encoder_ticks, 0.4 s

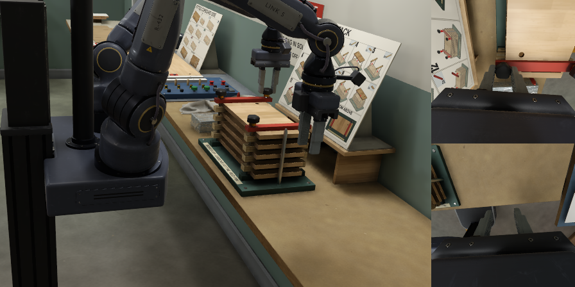R joints -28 15 -57 98 -5 65 -25, 397 -390 225, 0 0 -100, 0 -100 0, 42. L joints -4 40 18 78 -32 73 -64, 536 125 197, 0 0 -100, -100 7 0, 30. Torso joints 511. Base. Camera -149 -1287 606, 33 87 -36, 94 -32 8
1728,2222,1403,3160,1987,2784,1768,42,2005,2502,2252,2933,1687,2881,1325,30,511,0,0,2048

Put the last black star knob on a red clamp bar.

1729,2222,1403,3161,1987,2782,1768,42,2085,2524,2386,2942,1600,2906,742,0,512,0,0,2048
